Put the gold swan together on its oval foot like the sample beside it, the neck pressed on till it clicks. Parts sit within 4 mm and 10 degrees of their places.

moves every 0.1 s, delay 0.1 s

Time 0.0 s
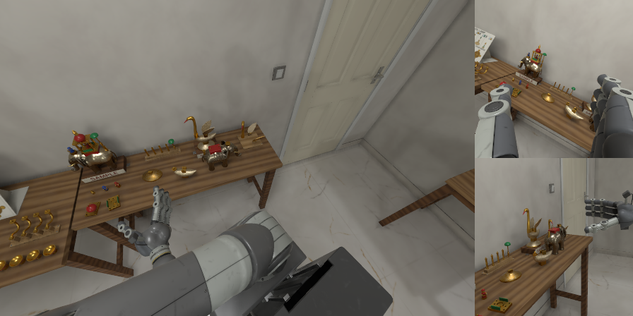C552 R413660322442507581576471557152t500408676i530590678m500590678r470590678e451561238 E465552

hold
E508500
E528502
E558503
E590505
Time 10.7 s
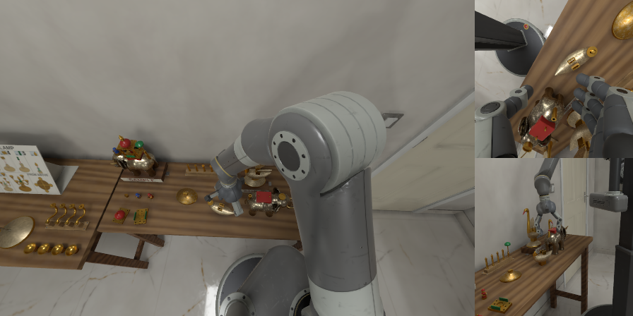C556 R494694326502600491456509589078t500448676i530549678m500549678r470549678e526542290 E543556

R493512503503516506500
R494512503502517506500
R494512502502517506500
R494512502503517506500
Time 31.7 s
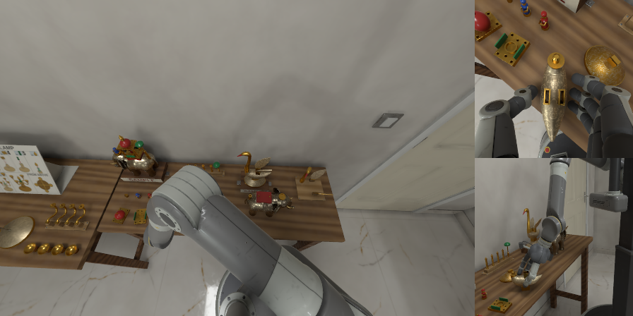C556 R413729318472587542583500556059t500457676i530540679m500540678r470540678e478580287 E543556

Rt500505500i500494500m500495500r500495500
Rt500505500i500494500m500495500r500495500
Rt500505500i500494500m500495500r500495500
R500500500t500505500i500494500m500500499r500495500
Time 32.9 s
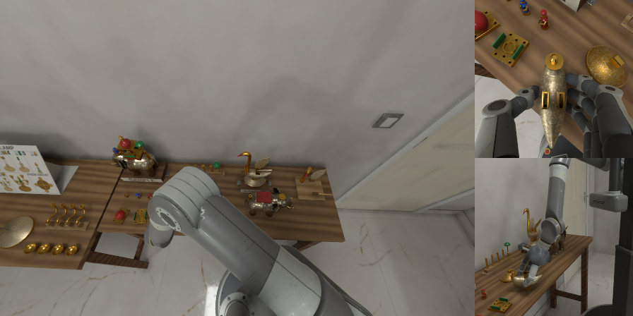C556 R413730318472586542583500556048t500463676i530529678m500534678r470527678e478582287 E543556

Rt500537485m500483495
Rt500537485i500477493m500481495r500479493
hold
hold
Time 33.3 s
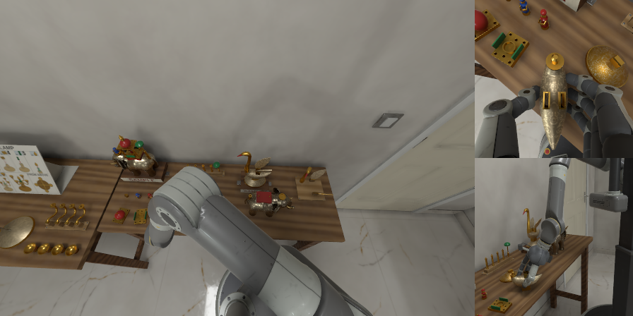C556 R413730319472586542583500556045t500465675i530529678m500534677r470526678e478582287 E543556

hold
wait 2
R501495500
R501491501
R503486501500498500500
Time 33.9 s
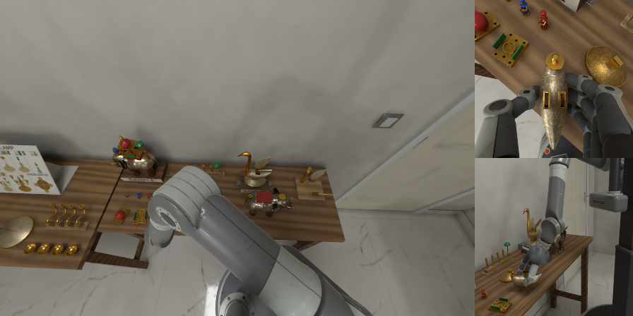C556 R413729319472586542583500556045t500465675i530529678m500534677r470526678e478582287 E543556

R507482501500495500500
R513478503500491500500
R519478504500488500500
R525481505500485500500
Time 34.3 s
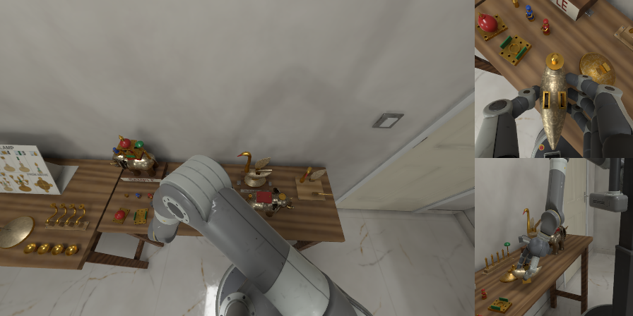C556 R417721320468586539577500564045t500465675i530529678m500534677r470526678e483575289 E543556

R529484505500483500500
R532487504499482500500
R534489504499481500500
R534491504500481500500
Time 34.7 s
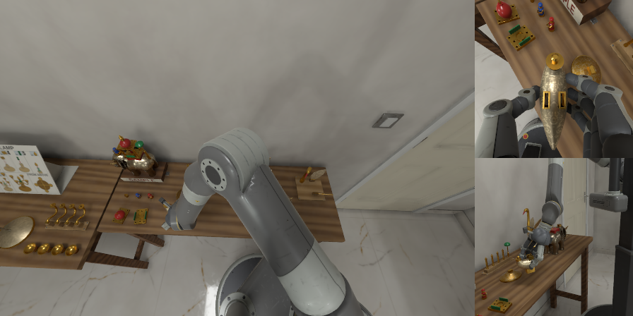C556 R430715321459587529557500582045t500465675i530529678m500534677r470526678e500567299 E543556

R533493504500482500500
R530495503499484500500
R526496503499486500500
R518497503500490500500
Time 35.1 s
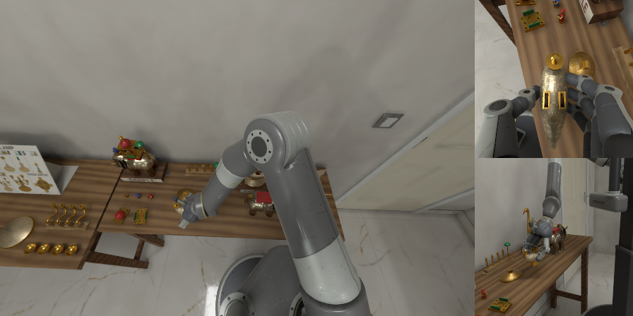C556 R444712323453587517534499594045t500465675i530529678m500534677r470526678e520564308 E543556

R511499502500494500500
R505499500
R502499500
hold
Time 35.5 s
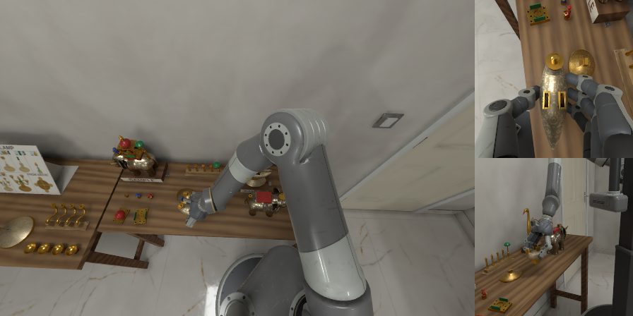C556 R448712323452587513526499597045t500465675i530529678m500534677r470526678e528565311 E543556

hold
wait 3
R496500506499500500500
R492501514498500500500
R488502522496500500500
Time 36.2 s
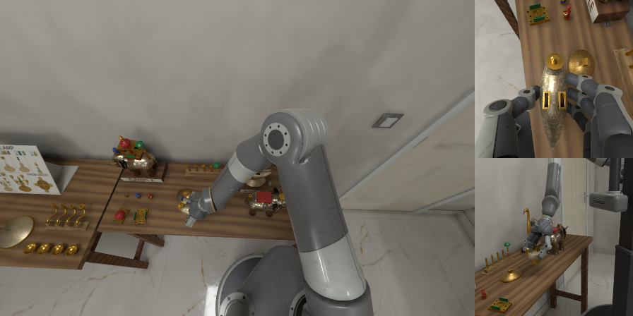C556 R447712325452587513526500597045t500465675i530529678m500534677r470526678e528565312 E543556

R485503527496501500500
R484503529496501500500
R484503529496501500500
R484502530496501500500
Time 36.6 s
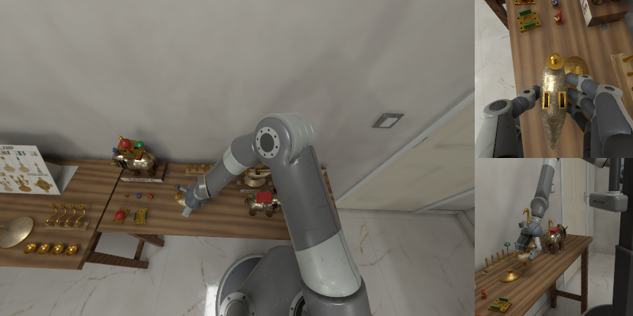C556 R441714336452588508527506596045t500465675i530529678m500534677r470526678e524570314 E543556

R484502529496501500500
R484503529496501500500
R484503528497501500500
R487502523497501500500
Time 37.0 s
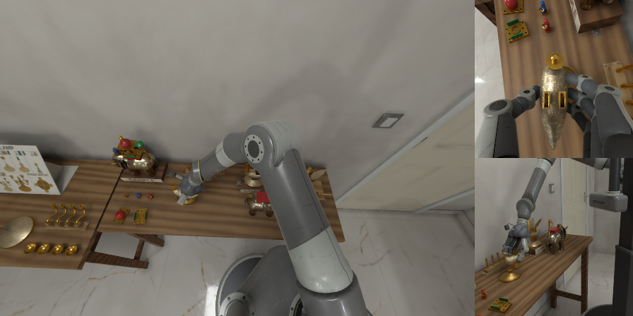C556 R434716349453588502528513595045t500465675i530529678m500534677r470526678e519577315 E543556

R492501516
R496502508t500536486i500476492
R499504502
R501504500
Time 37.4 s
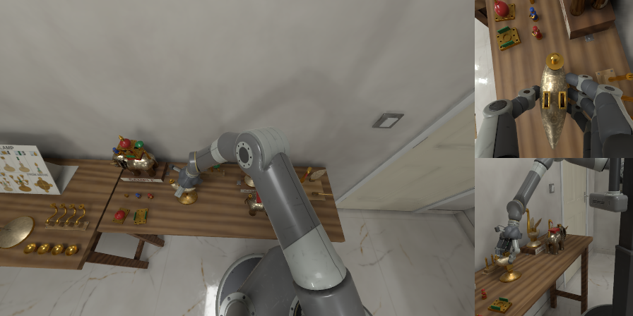C556 R429718356453588500529516595045t500465675i530529678m500534677r470526678e515583316 E543556

R501503500
R501502498
R502500497
R503500496
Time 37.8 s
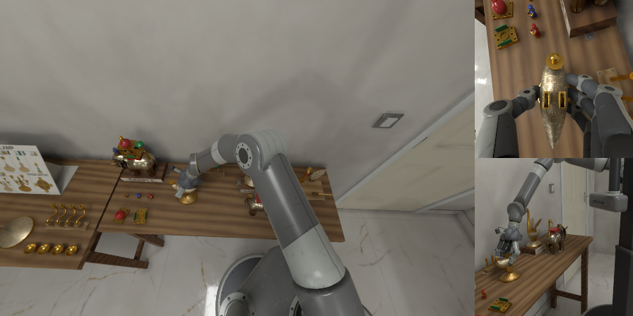C556 R429720356453588500529515595045t500465675i530529678m500534677r470526678e515585317 E543556

R502500496
R501500496504500501500
R501501495509500502500
R502501494511500503500
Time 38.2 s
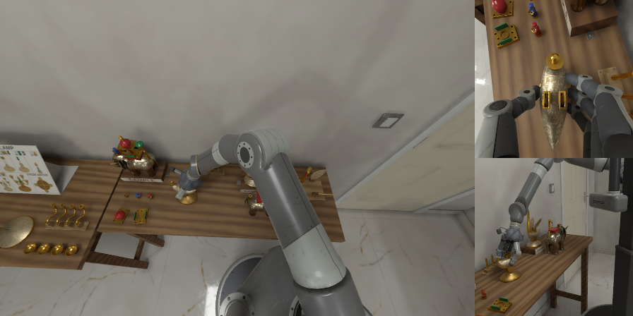C556 R430720355452588503529513595045t500465675i530529678m500534677r470526678e516584317 E543556

R502501495511500503500
hold
R500499499502500500500
R500499500
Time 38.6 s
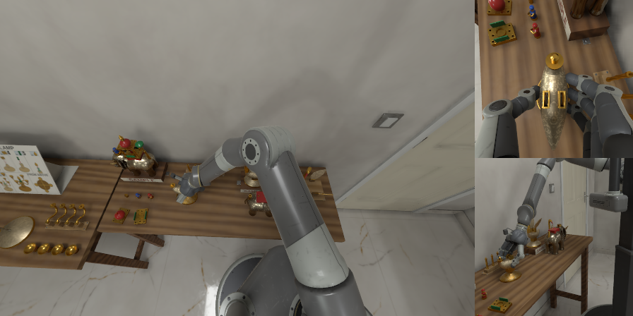C556 R430721353449585515529500596045t500465675i530529678m500533677r470525678e519583318 E543556

hold
hold
hold
R501500500
R501502500
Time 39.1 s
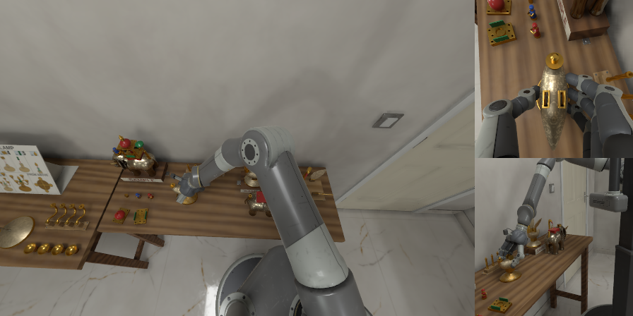C556 R430721353450585515529500596044t500465675i530529678m500533677r470525678e518583318 E543556

R501503500
R500503500t500527491i500481494m500486497r500486495
Rt500510498i500494498m500495499r500495499
Rt500499500i500501500m500501500r500501500
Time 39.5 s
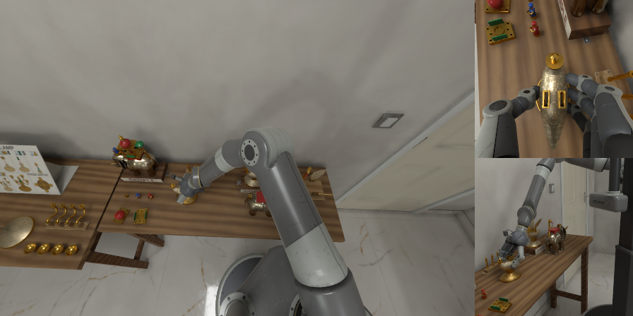C556 R430723353449585515529500596045t500465675i530529678m500534678r470525678e518584318 E543556

Rt500498500i500502500m500502500r500502500
Rt500497500i500503500m500503500r500503500
Rt500497500i500504500m500504500r500504500
Rt500487500i500516499m500512500r500520499
Rt500487500i500514499m500509500
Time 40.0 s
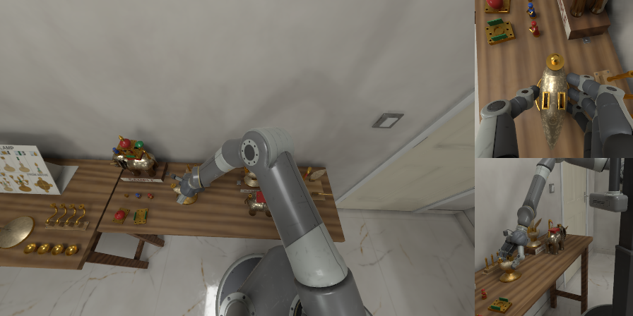C556 R430723354449585515529500596052t500462675i530532678m500537678r470529678e518584318 E543556

Rt500492501i500510500r500514500
Rt500498500r500504500
hold
Rt500501500
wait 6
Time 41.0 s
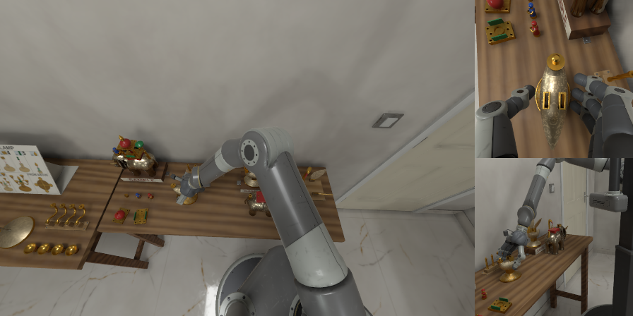C556 R430723353450585515529500596070t500452676i530546678m500545678r470546678e518584318 E543556

R502496500
R504491499
R507484498
R510477497
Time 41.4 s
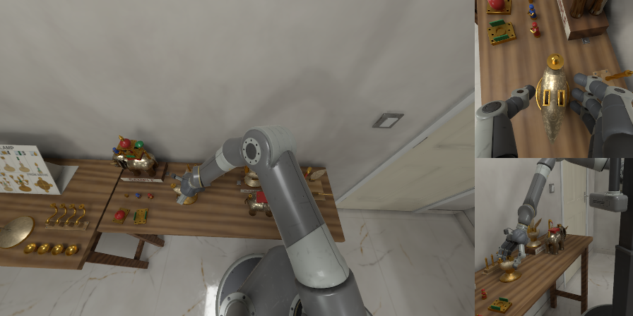C556 R431720353450585515529500596070t500452676i530545678m500545678r470546678e519582318 E543556

R515472495
R518469493t500504500i500496500m500496500r500496500
R522468488t500512500i500488500m500488500r500488500
R526469484500499500500r500488500
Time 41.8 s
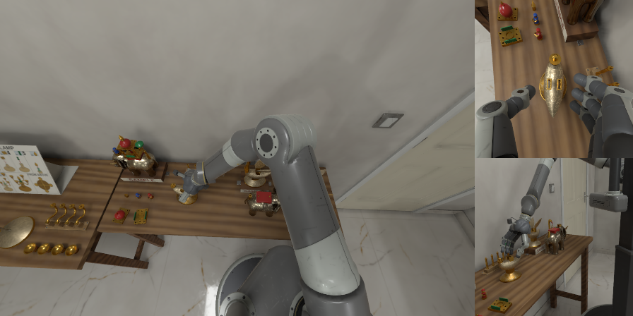C556 R438707350449585516529499596067t500454676i530544678m500544678r470544678e525571314 E543556

R532471482500498500500t500512500i500488500m500488500r500488500
R537472482t500512500i500488500m500489500r500488500
R541474485500498500500t500504499i500497499m500498500r500498500
R544477488t500516496i500491498m500492498r500492498
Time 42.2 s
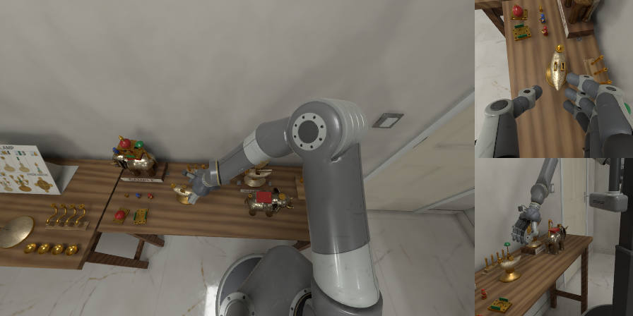C556 R453694343449585516527499596039t500467676i530529678m500530678r470529678e539557308 E543556

R547480491499498500500t500504500i500497500m500497500r500497500
R548482494499497500500t500512497i500492499m500493499r500492499
R549483497t500498502i500500501m500500501r500499501
R550485500500498500500t500508498i500495499m500496499r500496499
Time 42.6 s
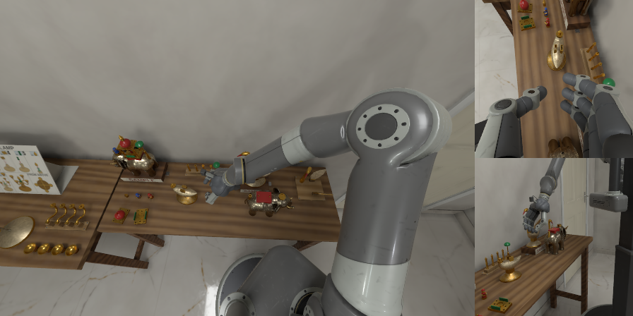C556 R474685339449585514524498597025t500476674i530523677m500525677r470524677e559548301 E543556

R551487502500498500500t500495502i500503501m500501501r500502501
R551489504500498500500
R551491505500498500500
R551492506500498500500t500497501
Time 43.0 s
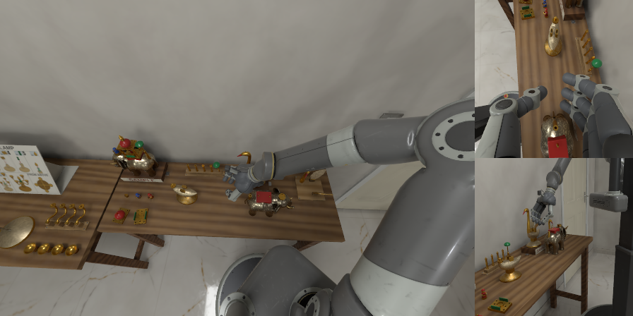C556 R497679340449585514522498598027t500474675i530525678m500525678r470525678e579545291 E543556

R551493508500498500500
R551494510500498500500
R551496510500498500500
R551497511
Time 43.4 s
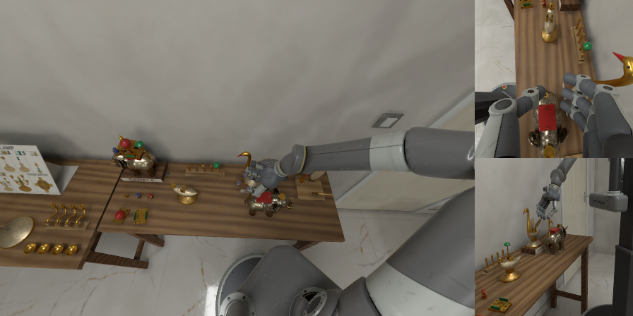C556 R520676343448585513519497598029t500473676i530526678m500525678r470525678e595545281 E543556

R551498512500499500500
R551499512500498500500
R550500513500498499500
R550501514500498499500
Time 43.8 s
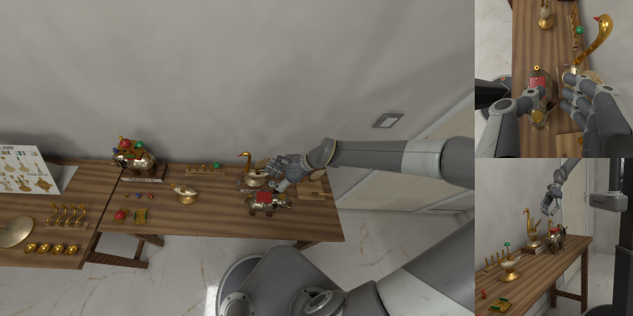C556 R543675348448585512517497599029t500472676i530526678m500525678r470525678e606549274 E543556

R550503515
R550505515500499500500
R549506516501498500500
R548508517
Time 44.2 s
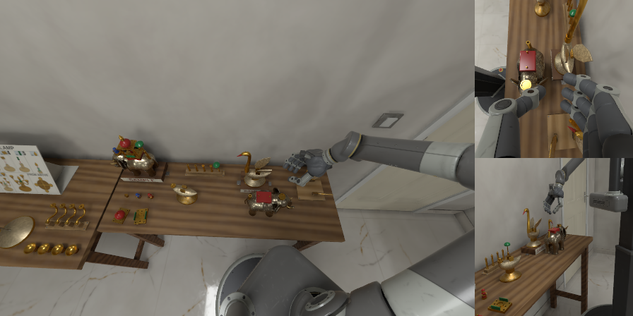C556 R565677355448585511514496599029t500472676i530526678m500525678r470525678e614555272 E543556

R548509517500499499500e517523505
R548511517500498499500e516525507
R547513518501498500500
R545516519
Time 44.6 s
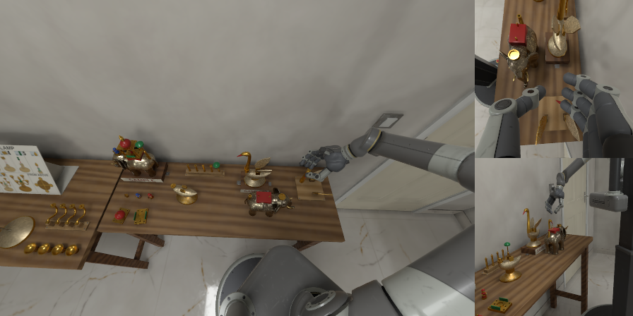C556 R587682362447585510511496599029t500472676i530526678m500525678r470525678e621565274 E543556

R544518520501499499500
R543521520501498499500
R540524520
R538528520500499499500
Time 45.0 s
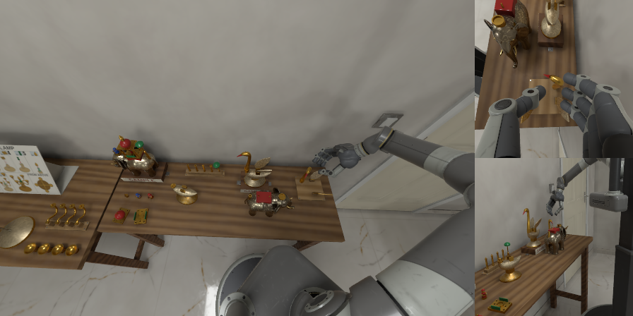C556 R607690371447584509509495599029t500472676i530526678m500525678r470525678e626580280 E543556

R534532520501498499500
R529535520501498499500
R524534517
R518530515501499499500
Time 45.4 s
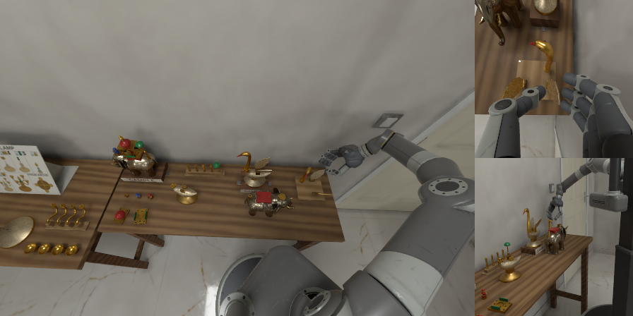C556 R622705379447584507506495600029t500472676i530526678m500525678r470525678e626600291 E543556

R512523511
R506515507
R503507503
hold
